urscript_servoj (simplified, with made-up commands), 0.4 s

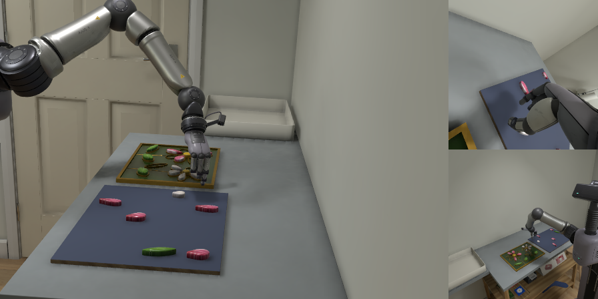R joints 126 20 -56 102 -4 -30 94, 222 -565 56, 0 1 -100, -77 -63 -1, 18, tips 12 18 104, 12 61 105, 6 37 62, -8 34 55. Torso joints 742. Base. Camera -894 -1115 520, 87 38 -30, 42 -91 5
servoj([2.1964, 0.3476, -0.9848, 1.7800, -0.0783, -0.5223, 1.6326])
rq_move(198)
set_thumb([0.012, 0.018, 0.104])
set_index([0.012, 0.061, 0.105])
set_middle([0.006, 0.037, 0.062])
set_ring([-0.008, 0.034, 0.055])
set_torso([0.742])
set_base([0.000, 0.000, 0.0000])

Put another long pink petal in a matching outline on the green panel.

servoj([2.1472, 0.6090, -1.0814, 1.5336, -0.0150, -0.6815, 1.6542])
set_thumb([0.012, 0.018, 0.105])
set_index([0.012, 0.060, 0.106])
set_base([0.000, 0.000, 0.0004])
